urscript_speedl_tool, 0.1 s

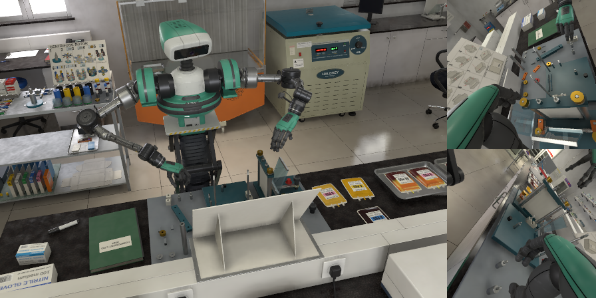R -245 1079 1456, 17 97 -16, 98 -16 9, 35, tips 15 22 124, 24 72 125, 6 72 125, -10 40 66, -22 39 60. L 220 877 1461, 0 100 0, 74 0 67, 96, tips 15 12 123, 21 -106 124, 4 -106 125, -13 -107 122, -28 -104 102. Base. Camera 1187, -2 52 85, 100 4 0

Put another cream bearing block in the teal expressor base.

speedl(in_tool([0.026, -0.166, 0.054, -0.04, 0.01, 0.03]), a=5) # right
rq_move(161) # right
set_thumb([0.000, 0.000, 0.000]) # right
set_index([0.000, 0.000, 0.000]) # right
set_middle([0.000, 0.000, 0.000]) # right
set_ring([0.000, 0.000, 0.000]) # right
set_little([0.000, 0.000, 0.000]) # right
speedl(in_tool([0.000, 0.000, 0.000, 0.00, 0.00, 0.00]), a=5) # left
rq_move(0) # left
set_thumb([0.000, 0.000, 0.000]) # left
set_index([0.000, 0.000, 0.000]) # left
set_middle([0.000, 0.000, 0.000]) # left
set_ring([0.000, 0.000, 0.000]) # left
set_little([0.000, 0.000, 0.000]) # left
set_base([0.000, 0.000, 0.00])
